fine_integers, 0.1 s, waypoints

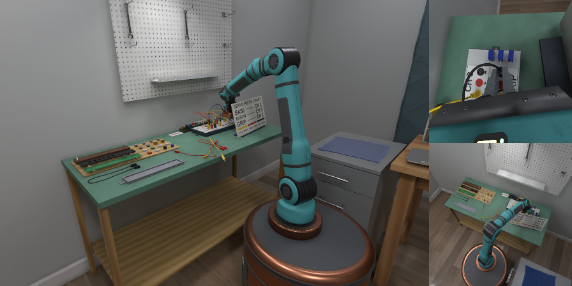R 736 -320 826, 15 -58 -80, -97 -25 0, 10. Base. Camera -418 1000 1252, 68 -65 -34, -70 -72 -2
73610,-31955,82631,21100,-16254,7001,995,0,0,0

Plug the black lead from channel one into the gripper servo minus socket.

73612,-31951,82464,21083,-16216,7025,0,99,4,0
